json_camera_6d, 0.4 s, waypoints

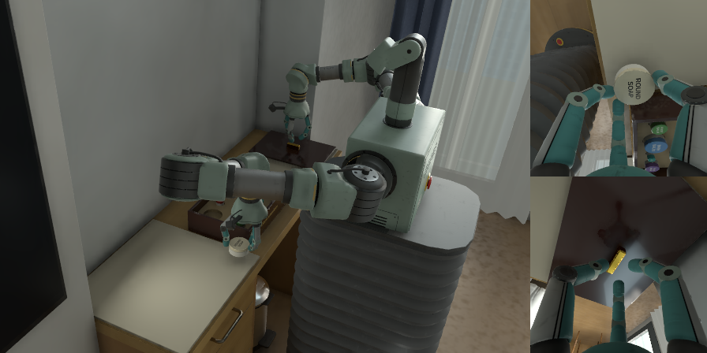R 109 -150 1996, -5 85 53, 42 -46 78, 32, tips 0 -24 147, 21 12 146, -20 12 147. L -45 181 1457, -4 85 53, -100 -5 0, 42, tips 0 59 147, 12 -8 147, -12 -7 147. Base. Camera 985, 5 -85 -52
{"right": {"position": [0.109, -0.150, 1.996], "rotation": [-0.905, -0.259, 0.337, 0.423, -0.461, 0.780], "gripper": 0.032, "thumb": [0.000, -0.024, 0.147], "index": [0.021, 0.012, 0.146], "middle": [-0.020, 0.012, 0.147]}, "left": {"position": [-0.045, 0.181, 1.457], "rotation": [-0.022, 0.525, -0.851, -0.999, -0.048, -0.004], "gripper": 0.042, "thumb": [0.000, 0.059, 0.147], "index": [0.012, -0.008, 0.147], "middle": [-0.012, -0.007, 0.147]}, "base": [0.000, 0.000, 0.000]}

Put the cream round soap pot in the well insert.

{"right": {"position": [0.109, -0.150, 1.996], "rotation": [-0.905, -0.259, 0.337, 0.423, -0.461, 0.780], "gripper": 0.032, "thumb": [0.000, -0.024, 0.147], "index": [0.021, 0.013, 0.147], "middle": [-0.020, 0.012, 0.146]}, "left": {"position": [-0.071, 0.095, 1.466], "rotation": [-0.023, 0.524, -0.851, -0.999, -0.048, -0.003], "gripper": 0.027, "thumb": [0.000, 0.054, 0.147], "index": [0.011, -0.005, 0.146], "middle": [-0.011, -0.005, 0.146]}, "base": [0.000, 0.000, 0.000]}
